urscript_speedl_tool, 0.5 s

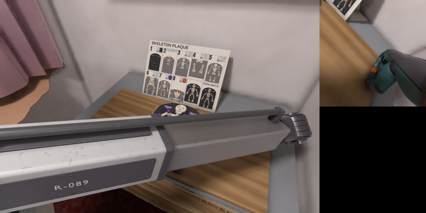R 388 610 460, 0 100 0, 28 0 96, 1, tips 18 34 103, 18 65 104, 7 35 84, -8 31 76, -18 32 68. Base. Camera 1382, -4 66 75, 100 6 0

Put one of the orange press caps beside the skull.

speedl(in_tool([0.008, 0.001, -0.066, 0.00, 0.00, 0.00]), a=5)
rq_move(255)
set_thumb([0.000, 0.002, 0.000])
set_index([0.000, 0.000, 0.000])
set_middle([0.000, 0.000, 0.000])
set_ring([0.000, -0.001, -0.003])
set_little([0.000, 0.000, 0.000])
set_base([0.000, 0.000, 0.000])
